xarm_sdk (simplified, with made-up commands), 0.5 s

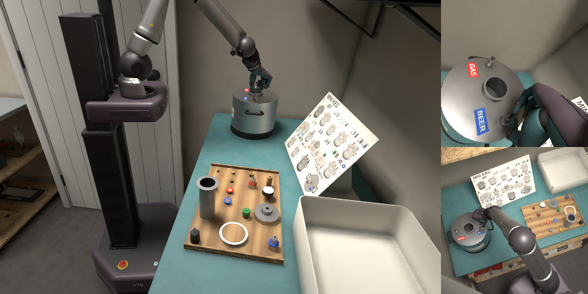R 555 126 1007, -1 0 -100, 84 54 -1, 0, tips 17 35 106, 19 55 108, 7 45 65, -10 41 58, -22 41 52. Base. Camera 285 -992 1394, 9 85 -51, 100 -8 4
arm.set_servo_cartesian([554.9, 125.7, 1007.1, -179.4, -0.6, 123.0])
arm.set_gripper_position(3)
arm.move_thumb(17.4, 34.5, 106.2)
arm.move_index(19.1, 54.7, 107.7)
arm.move_middle(6.8, 44.9, 64.6)
arm.move_ring(-9.6, 41.4, 57.7)
arm.move_little(-21.7, 41.0, 52.2)
base.move(0.0, 0.0, 0.0)

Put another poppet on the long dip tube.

arm.set_servo_cartesian([554.9, 125.0, 1003.6, -179.4, -0.7, 123.0])
arm.set_gripper_position(0)
arm.move_thumb(17.3, 36.9, 104.6)
arm.move_index(19.4, 51.2, 105.8)
arm.move_middle(6.8, 45.0, 64.6)
arm.move_ring(-9.8, 41.2, 57.9)
arm.move_little(-21.0, 40.2, 52.8)
base.move(-0.2, 0.1, 0.0)
